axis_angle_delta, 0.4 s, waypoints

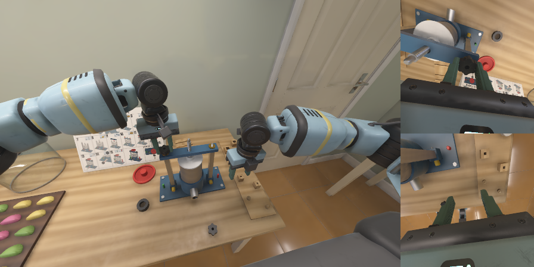R 422 -216 936, 0 0 -100, 6 -100 0, 54. L 511 37 1030, 0 0 -100, -6 100 0, 32. Base. Head -12 40. Camera 177 -17 1363, 75 -16 -64, -21 -98 0

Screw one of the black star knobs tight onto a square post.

right position: 0.0 0.0 0.0
left position: 0.1 -0.1 0.0; rotation: 0.00 0.01 -1.00 0.5; gripper: 4.8
base: 0.0 0.0 0.0
head: -0.1 -0.1
